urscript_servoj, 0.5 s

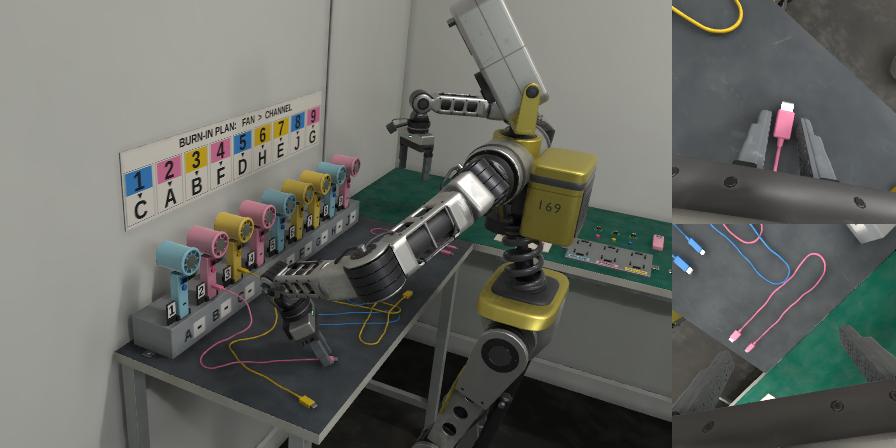R joints 96 73 -93 107 93 -92 -23, 405 -358 226, 0 0 -100, 83 -55 0, 110. L joints 38 69 -66 92 95 -84 -131, 289 353 15, -42 -26 -87, -53 85 0, 27. Torso joints 460. Base. Camera -254 1376 808, 43 -82 -39, -87 -49 6
servoj([1.6782, 1.2770, -1.6261, 1.8651, 1.6179, -1.6074, -0.3997]) # right
rq_move(0) # right
servoj([0.6579, 1.2108, -1.1508, 1.6144, 1.6634, -1.4657, -2.2913]) # left
rq_move(192) # left
set_torso([0.460])
set_base([0.000, 0.000, 0.0000])

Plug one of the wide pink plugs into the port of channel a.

servoj([0.6791, 1.2373, -1.1313, 1.6465, 1.6840, -1.5010, -2.2685]) # left
rq_move(255) # left
set_base([0.000, 0.000, -0.0003])
